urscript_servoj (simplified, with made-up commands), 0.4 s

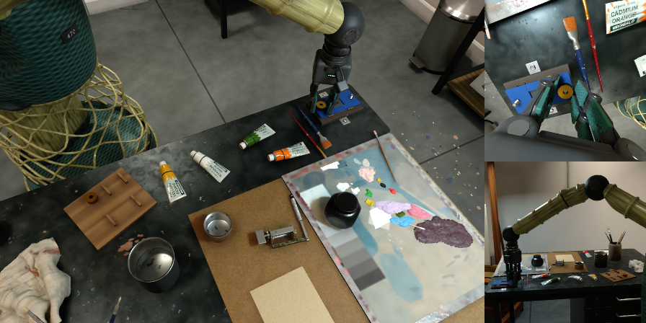R joints 123 -9 27 68 -21 -58 110, 874 109 745, 0 0 -100, -97 -25 0, 31. Torso joints 396. Base. Camera 930 -573 1430, -21 52 -83, 92 39 1
servoj([2.1547, -0.1620, 0.4769, 1.1892, -0.3608, -1.0196, 1.9195])
rq_move(185)
set_torso([0.396])
set_base([0.000, 0.000, 0.0000])

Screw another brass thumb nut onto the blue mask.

servoj([2.1258, -0.0935, 0.5919, 1.1935, -0.5114, -1.0555, 1.4068])
set_base([0.000, 0.000, 0.0002])
